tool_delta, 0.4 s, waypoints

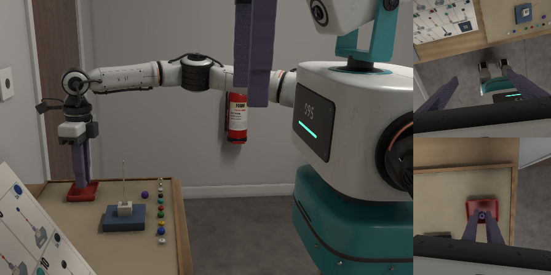R -312 404 904, 0 100 0, 9 0 100, 19. L 58 83 505, 0 100 0, -5 0 100, 128. Base. Camera 453, 1 29 96, 100 -2 0

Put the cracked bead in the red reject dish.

R500499514500500500515 B500500500
